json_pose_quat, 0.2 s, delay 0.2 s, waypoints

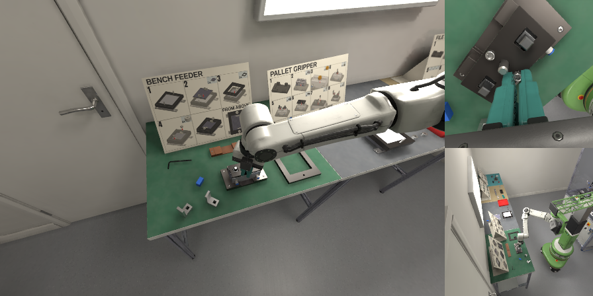R 764 -22 72, 0 0 -100, -70 -72 0, 8. Base. Head -22 50. Camera 513 167 569, 59 -23 -77, -37 -93 0
{"arm": {"position": [0.764, -0.022, 0.072], "rotation": [0.001, 0.927, -0.375, -0.001], "gripper": 0.008}, "base": [0.000, 0.000, 0.000], "head": [-0.377, 0.881]}

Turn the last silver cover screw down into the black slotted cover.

{"arm": {"position": [0.766, -0.020, 0.072], "rotation": [0.001, 0.883, -0.470, -0.001], "gripper": 0.014}, "head": [-0.379, 0.879]}
